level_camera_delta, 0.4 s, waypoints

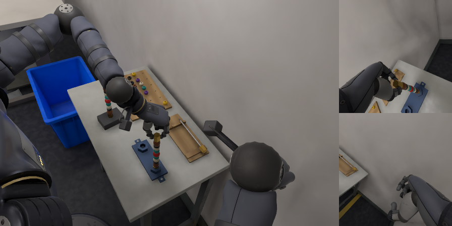R 216 509 267, 0 100 0, 78 0 62, 21, tips 16 22 106, 17 73 107, 6 44 74, -10 40 66, -22 39 59. L -1 670 509, 0 100 3, -100 0 -7, 7, tips 16 -32 125, 15 -63 125, 6 -44 68, -10 -40 60, -20 -39 55. Base. Camera 895, 5 74 67, 100 -6 0

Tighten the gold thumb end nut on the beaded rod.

R500501500500500500499t500501500i501500500m500500499r500499500l501499500 L500499500499572501493t501489497i502511497m500500496r500499497l500500498 B499500500
